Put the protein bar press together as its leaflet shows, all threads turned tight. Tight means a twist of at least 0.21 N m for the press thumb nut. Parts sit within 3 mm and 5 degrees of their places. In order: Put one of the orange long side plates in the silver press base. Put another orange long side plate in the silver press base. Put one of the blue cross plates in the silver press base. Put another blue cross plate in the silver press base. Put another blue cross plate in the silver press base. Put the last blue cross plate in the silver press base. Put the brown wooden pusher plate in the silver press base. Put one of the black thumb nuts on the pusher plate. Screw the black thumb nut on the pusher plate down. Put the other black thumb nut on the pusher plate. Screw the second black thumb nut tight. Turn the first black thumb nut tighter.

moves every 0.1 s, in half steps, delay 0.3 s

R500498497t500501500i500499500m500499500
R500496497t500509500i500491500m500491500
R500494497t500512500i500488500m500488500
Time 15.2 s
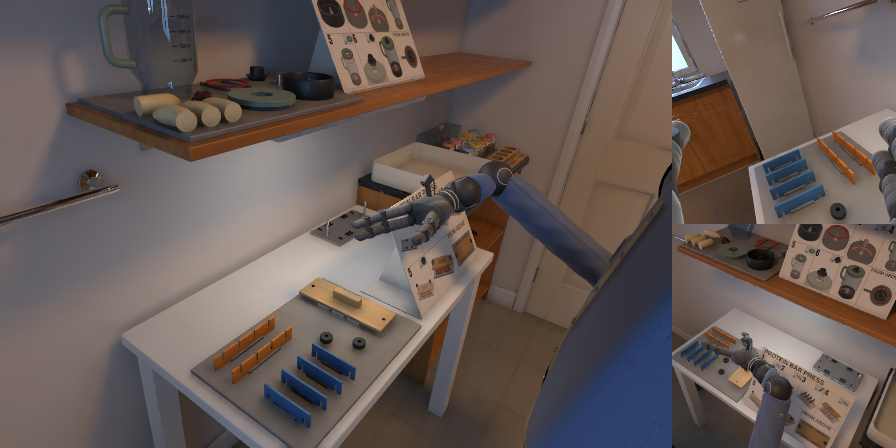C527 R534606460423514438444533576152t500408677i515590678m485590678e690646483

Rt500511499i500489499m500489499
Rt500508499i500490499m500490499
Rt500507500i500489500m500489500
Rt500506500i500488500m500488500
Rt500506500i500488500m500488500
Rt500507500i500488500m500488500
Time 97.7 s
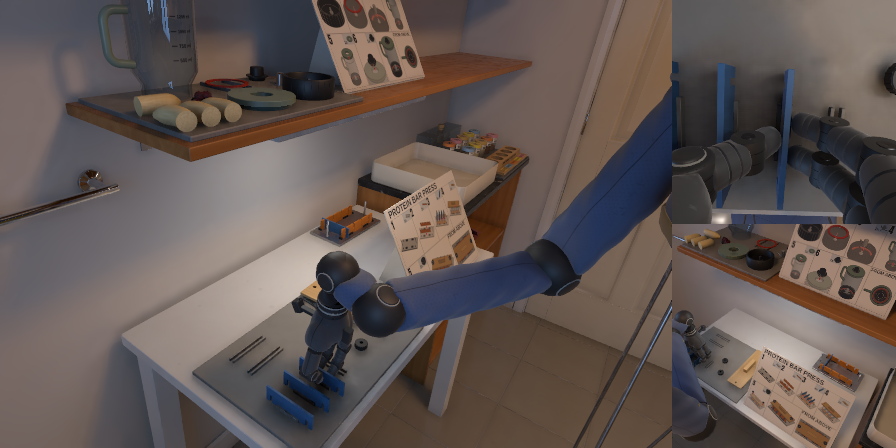C527 R503666418495599510557495582003t500487677i515514678m485512679e619612445

R501480497t500512495i500494497m500491496
R501462497t500514494i500491496m500489496
R502448499
R501446497
R501464497m500489495
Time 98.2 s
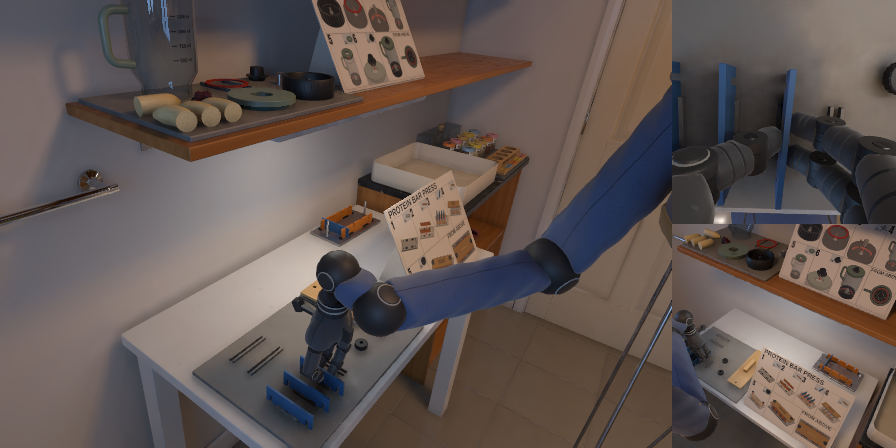C527 R503664418494599510557495582000t500489677i515512678m485511679e618611449

R503486496
hold
hold
R499482507
R500468521499502503500
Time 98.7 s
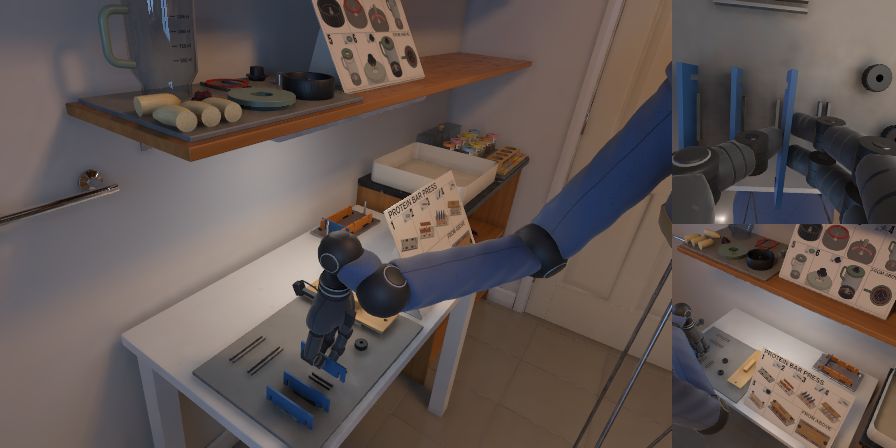C527 R503656418494599510557495582000t500489677i515512678m485510678e616608455

R499460551497502506500e514494522
R499464576496500509500
R496468603496500514500
R498476618497500515500
R495480626500500516500
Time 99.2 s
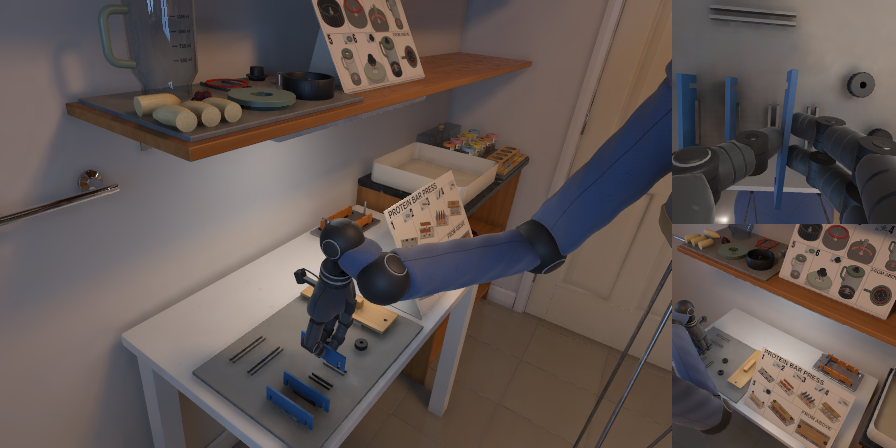C527 R503650425491599508558498581000t500489677i515512678m485510678e619607459

R492480626503500517500e524524445
R491482624505500518500e506524433
R492482626507502517500e488524417
R492482626509502516500e468520406
R493484627509502516500e444514401
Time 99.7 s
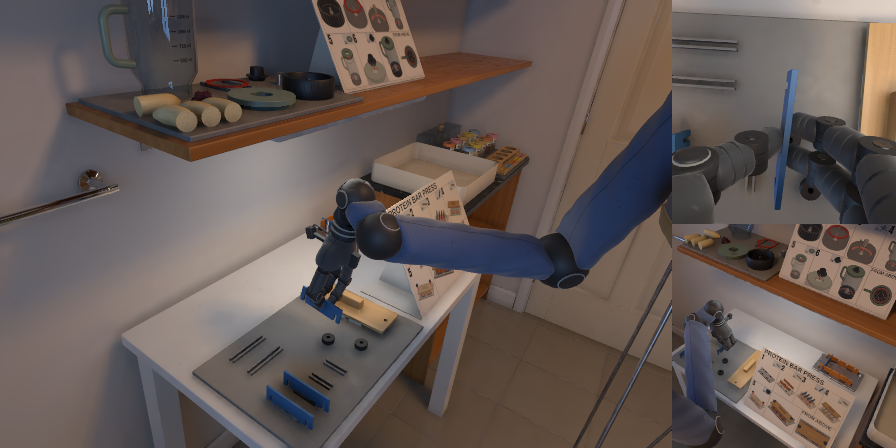C527 R501644457477597505557509582000t500489677i515512678m485510678e627613446

R494486625510502513500e421504400
R494488625510502510500e402490406
R494488625511502508500e390478422
R496492624513502507500e385470443
R496494624512502505500e390462468
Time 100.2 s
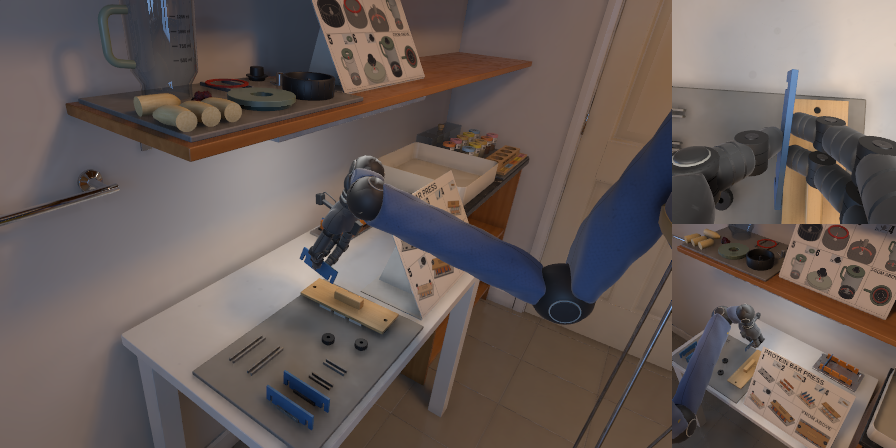C527 R498640491464593509556514582000t500489677i515512678m485510678e611615421

R497494626511502503500e397458491
R501494625512504500500e408454512
R504496626512504500500e418456530
R506498625511502499500e430456546
R510500625510502497500
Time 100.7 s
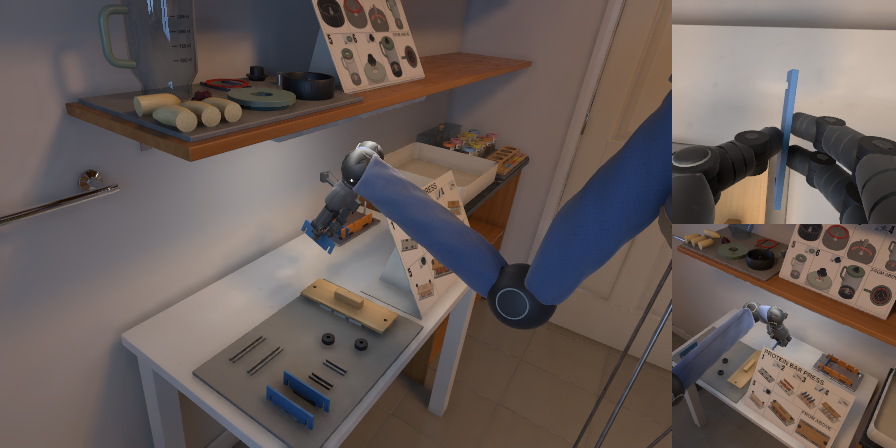C527 R498640525459590515556511582000t500489677i515512678m485510678e585606416

R515502625509502495500
R521506623507502492500
R529508621504502486500
R537512619500502479500
R543518609495500471500e505444648
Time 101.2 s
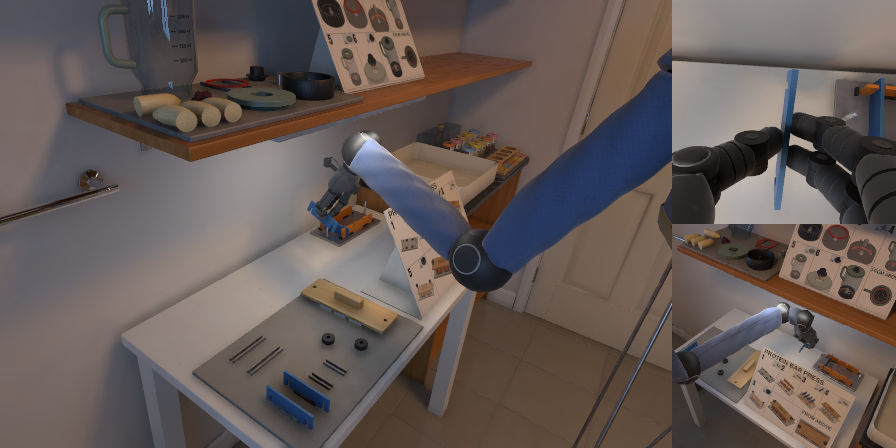C527 R501642558462590521557505582000t500489677i515512678m485510678e573597434

R549522599490500466500e501426653
R545528576490500469500e499426629
R541540553492500473500
R527538524495500482500
R513524507
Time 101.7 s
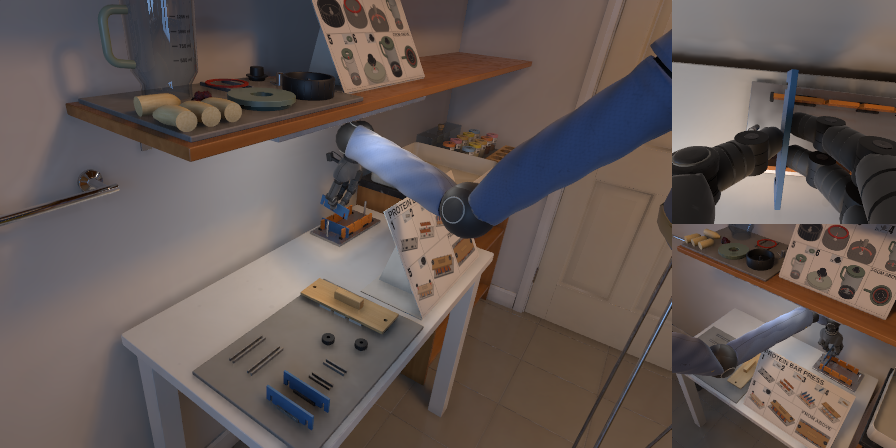C527 R512648587484597516557496582000t500489677i515512678m485510678e576583469

R503510496i500491496m500490496
R501500497500500500500
hold
hold
hold
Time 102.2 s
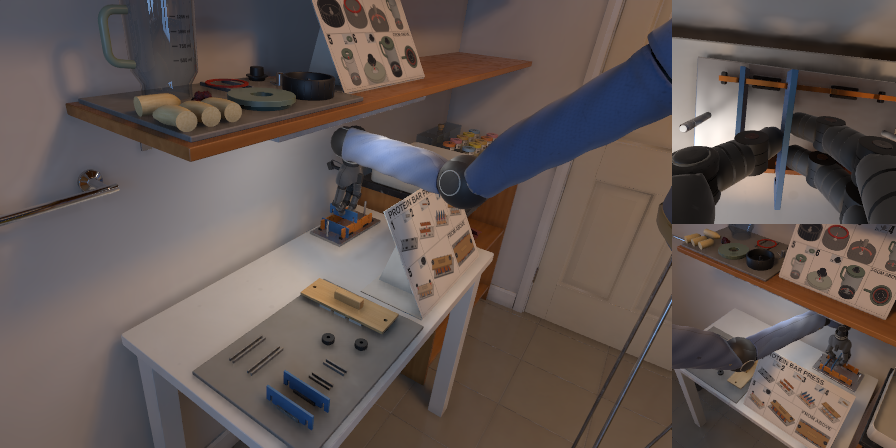C527 R517656592494599513556493582000t500489677i515512678m485510678e576579475

hold
hold
R505492497
hold
hold
hold
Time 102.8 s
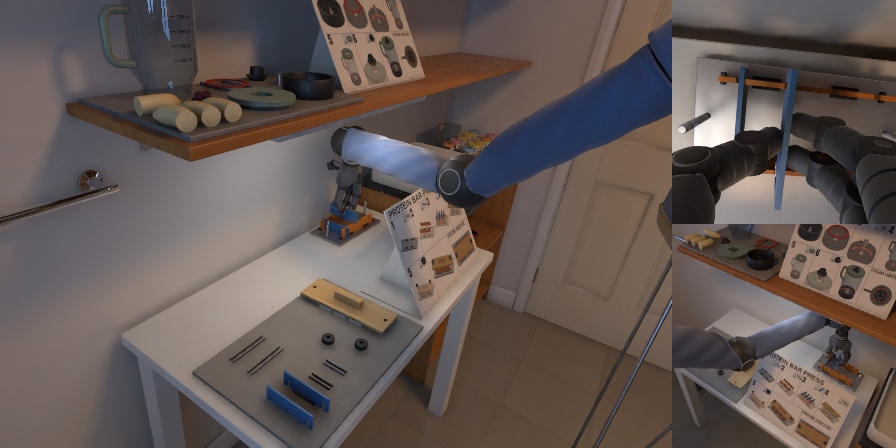C527 R517656592494599512556493582000t500489677i515512678m485510679e576579475

R501498497
R501502497499502498500
R501504497
R502506499
R503514496
R503518496
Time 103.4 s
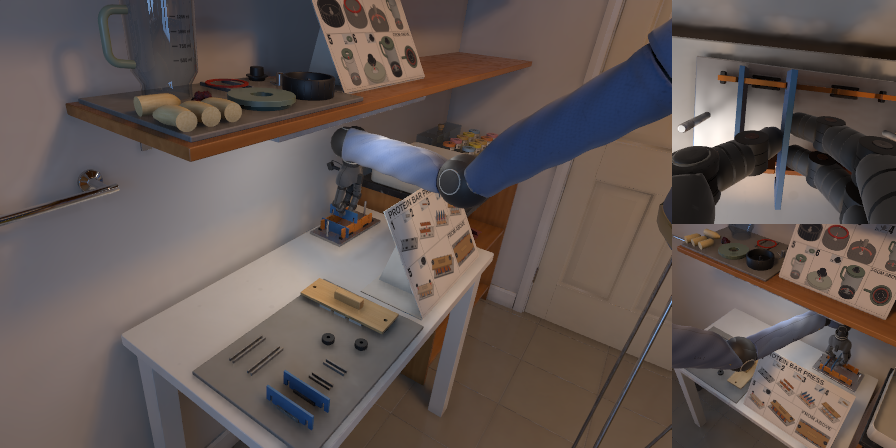C527 R517657592495599512557493582000t500489677i515512678m485510679e575578476

R503520496
R503518496
R503518496
R501516497
R501512497
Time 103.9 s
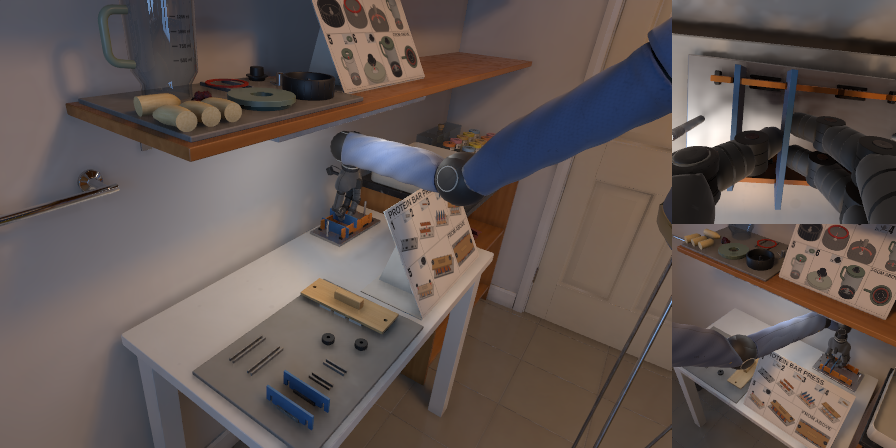C527 R517662592495599511557493582000t500489677i515512678m485510679e574577475

R503506496
R503500496
hold
hold
Rt500514494i500490496m500489496e503496510
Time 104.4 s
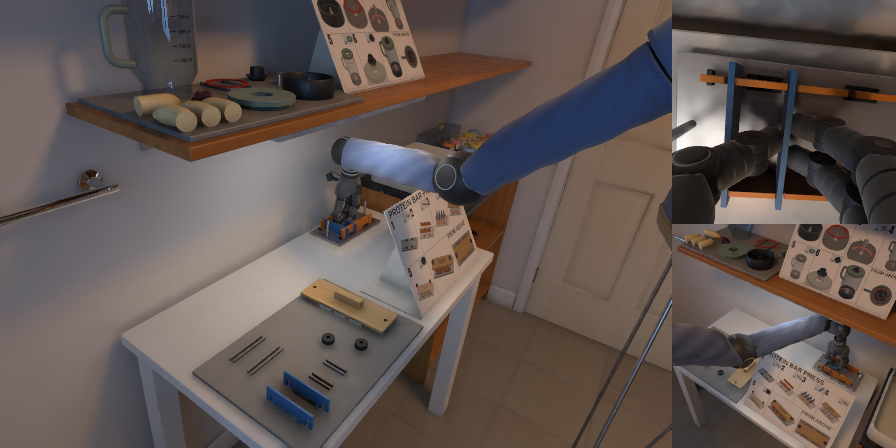C527 R517666592495599512557493582000t500489677i515512678m485510679e574577475

Rt500514493m500489495e518508508
R503498498i500489496e530516508
Rm500488495e533518506
Re532516507
Re530514508
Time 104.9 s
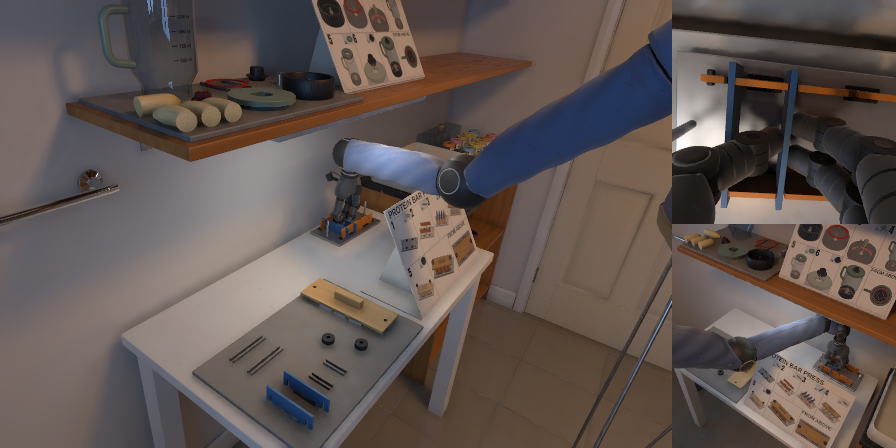C527 R517666592496599512557493582000t500489677i515512678m485511678e578580475

Re528512509
Re525510509
Re524506510
R502496499e522504511
Re519502514
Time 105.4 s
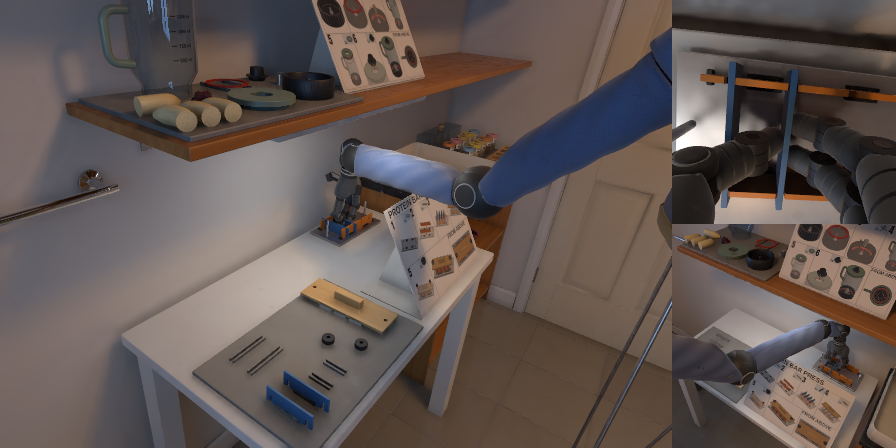C527 R517666592496599512557492582000t500489676i515512678m485510678e587586476

Re519500514
Re516496516
Re514494517
Re512492518
Rt500507497i500494498m500494498
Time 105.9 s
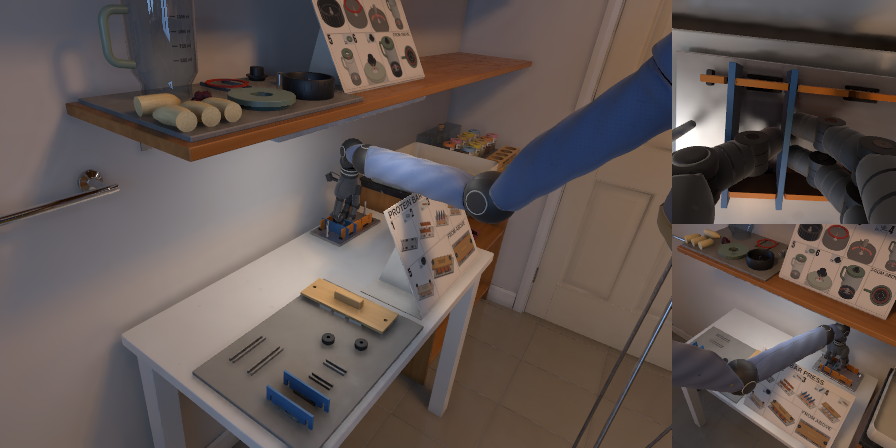C527 R517666592496599512557492582000t500489676i515512678m485510678e594588478

R501494497t500501500i500499500m500500501
Rt500499500i500502500m500502500
R501492497t500498500i500503500m500503500
R501482497t500496499i500504499m500504499
R501466497t500491499i500507499m500508499
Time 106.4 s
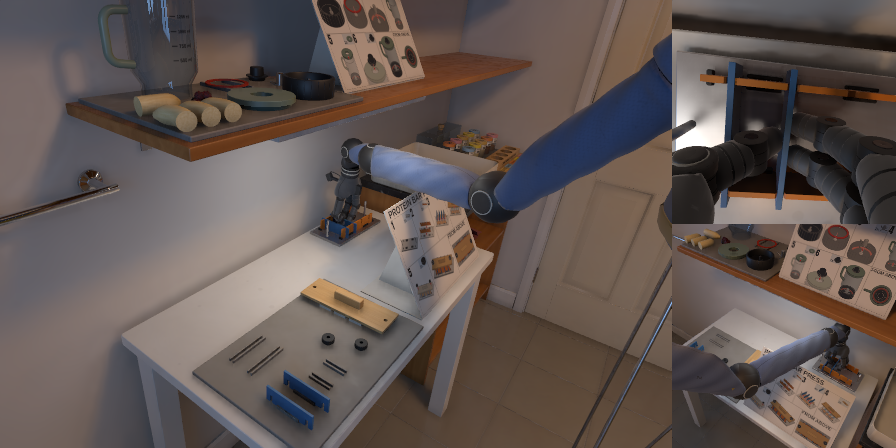C527 R517666592496599512557493582002t500488677i515514678m485512679e596588479

R495444491t500486500i500512500m500513500
R487426480i500509501m500511500
R469426453502500503500
R449442421506500506500
R440462394511500508500
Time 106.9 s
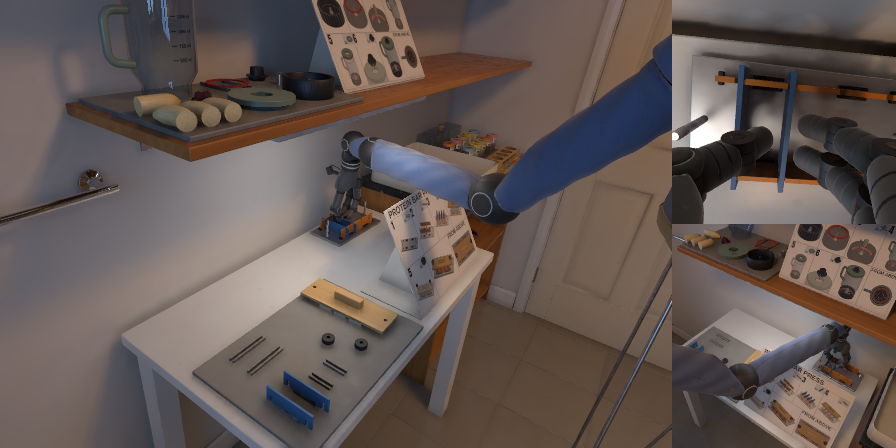C527 R515656590495599512557493582027t500475677i515524678m485524678e596589477

R444470380516500512500
R456472373516500516500
R468472369517498518500e555556419
R474474368517498518500
R483478367513498518500
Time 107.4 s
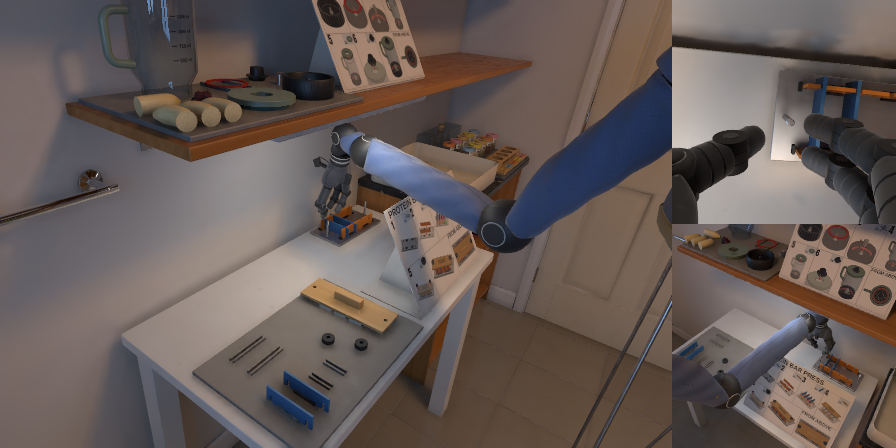C527 R502645565486596522558490581031t500473677i515526678m485526678e602602459

R486482365507498517500
R491484365506500515500
R494486363505500513500
R500488365502498512500
R502490364499498510500
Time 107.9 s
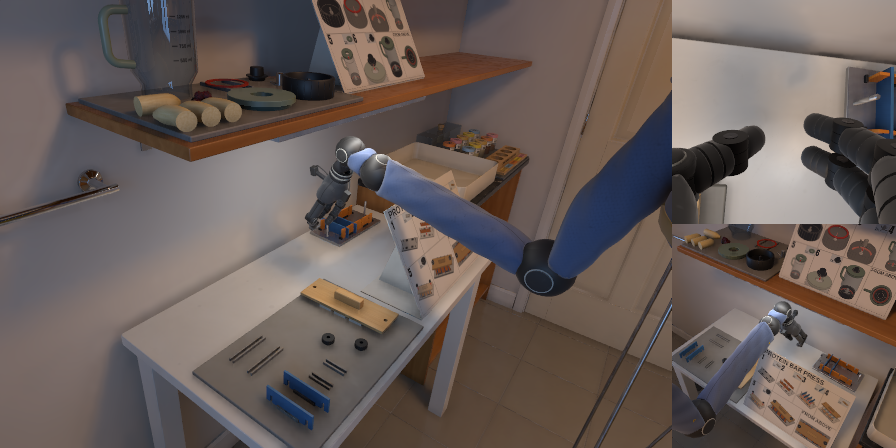C527 R496640531472590533559489580031t500472677i515526678m485526678e620613441

R503494363498498508500
R504498365498498508500
R507502365495496507500
R506504364492496507500
R506508364493498504500
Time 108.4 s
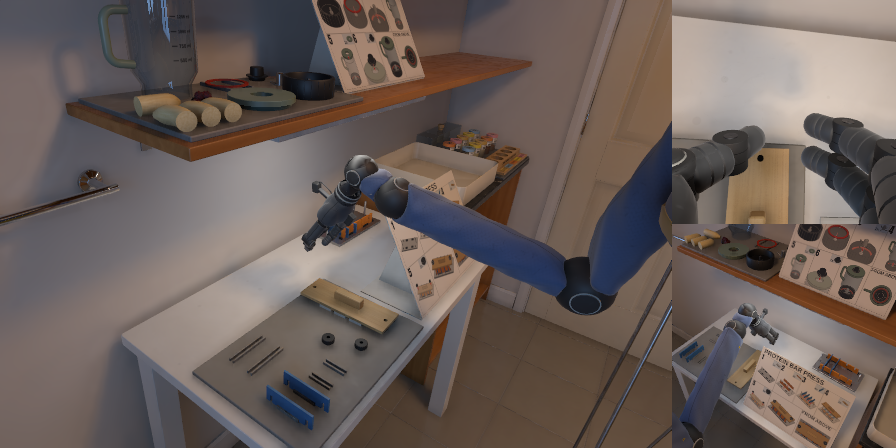C527 R496638496464587533559493581031t500472677i515526678m485526678e637617436

R506510364492498502500e535498513
R505514366491498500500e524500505
R504516367488496500500e504504491
R500518365488496495500e487506480
R499520363488498491500e471506477
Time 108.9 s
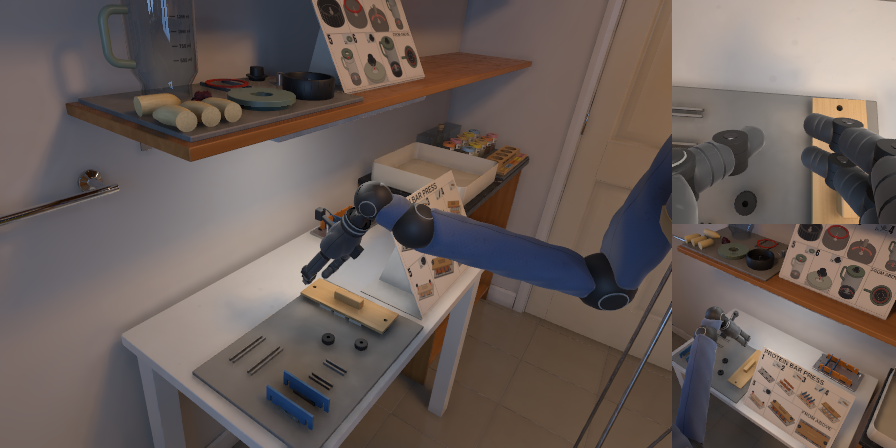C527 R497640461461588528558500582031t500472677i515526678m485526678e648616442

R498524366487498485500e455508468
R496528367486498476500e435512449
R494530366486500467500e415510435
R492532383490500466500
R492538408492500470500
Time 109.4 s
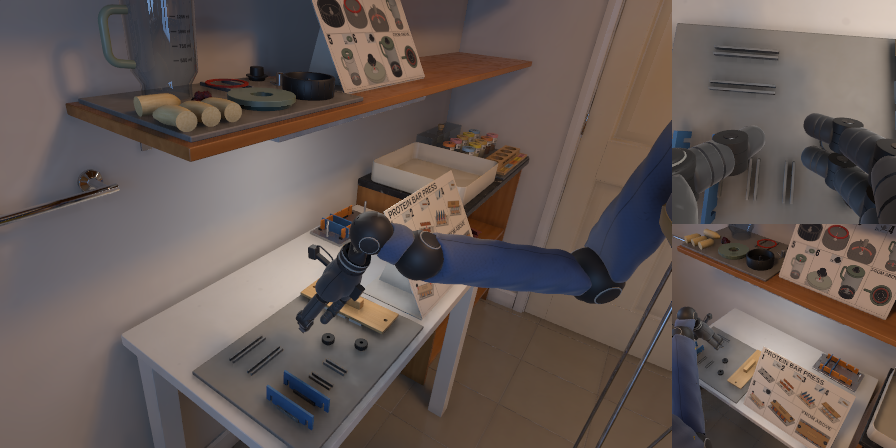C527 R497647427470594518557502582031t500472677i515526678m485526678e638616442

R495538443495500480500
R499530473497500490500
R503520494
hold
hold
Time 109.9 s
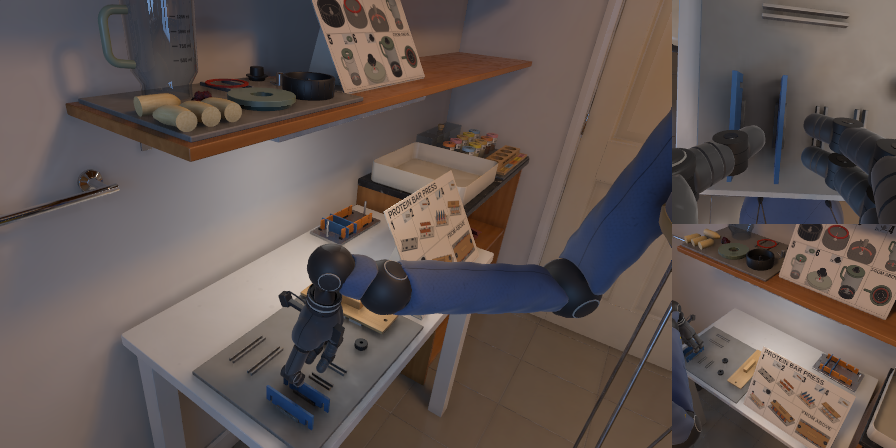C527 R496656407490599513557495582031t500472677i515526678m485526678e624616432

hold
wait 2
R500500500
hold
hold
R501498497
